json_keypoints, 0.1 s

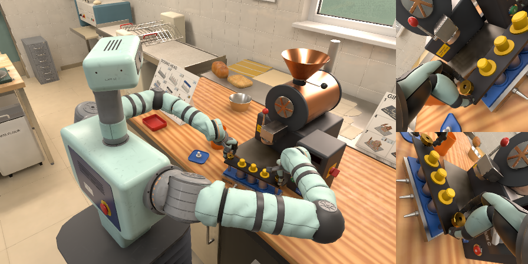R 503 -251 126, -1 -1 -100, 79 61 -2, 21, tips 13 16 104, 13 63 105, 5 37 60. L 475 -31 129, 0 1 -100, -100 3 0, 20, tips 12 -16 104, 13 -62 105, 5 -37 60. Base. Camera -247 -559 870, 58 58 -57, 70 -71 -1
{"right": {"points": [504.2, -249.4, 246.2, 486.2, -263.6, 126.6, 519.0, -238.3, 125.8], "thumb": [13.4, 15.9, 104.3], "index": [13.1, 63.1, 105.5], "middle": [5.2, 36.8, 59.7]}, "left": {"points": [475.6, -31.6, 248.8, 455.0, -30.1, 128.9, 495.3, -31.4, 128.7], "thumb": [12.3, -16.5, 104.2], "index": [12.8, -62.3, 105.0], "middle": [5.0, -36.6, 59.6]}, "base": [0.0, 0.0, 0.000]}

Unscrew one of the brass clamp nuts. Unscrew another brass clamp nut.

{"right": {"points": [504.8, -249.7, 246.3, 483.4, -254.8, 126.4, 524.4, -245.7, 126.1], "thumb": [13.5, 16.2, 104.3], "index": [13.0, 63.2, 105.5], "middle": [5.2, 36.9, 61.3]}, "left": {"points": [476.5, -31.1, 248.0, 457.1, -21.6, 128.1, 494.2, -40.3, 127.9], "thumb": [12.4, -16.1, 104.2], "index": [12.6, -62.5, 105.0], "middle": [5.0, -36.7, 61.1]}, "base": [-0.1, 0.1, 0.000]}
